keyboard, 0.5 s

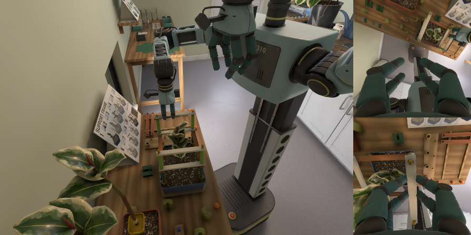R -65 531 642, 0 100 0, -8 0 100, 12, tips 19 -15 130, 19 13 131, -19 15 131, -19 -13 131. L 113 210 423, 0 100 0, -45 0 89, 30, tips 19 23 131, 19 -23 131, -19 -23 131, -19 23 131. Base. Camera 834, -4 65 76, 100 6 0

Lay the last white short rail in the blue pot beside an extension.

R> f10 x11 L> x1
